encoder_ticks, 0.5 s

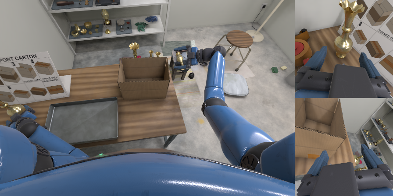R joints 15 36 63 64 -92 -120, 684 -175 205, 27 85 -44, 82 3 57, 94. L joints 61 -2 102 5 -33 -5, 354 690 128, 48 78 -39, 85 -53 0, 94. Torso joints 729. Base. Head 0 62. Camera 95 0 806, 47 0 -88, 0 -100 0
2223,2458,2763,2773,1003,679,94,2743,2024,3206,2103,1673,1986,94,729,0,0,2048,2047,2753

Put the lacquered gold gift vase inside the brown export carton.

2224,2458,2763,2774,1002,680,94,2739,2126,3025,2113,1756,1979,94,729,0,0,2048,2047,2752
